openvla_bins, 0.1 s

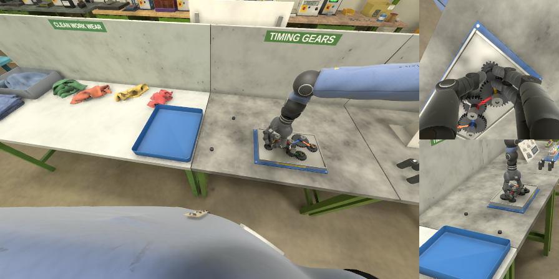R 346 20 779, 0 61 79, -43 -72 55, 11, tips 0 -17 176, 15 16 176, -15 15 177. Base. Camera 717, 0 -59 -81

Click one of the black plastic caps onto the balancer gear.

128 128 128 128 128 128 0 128 128 128 128 128 128 128 128 128 128 128 128
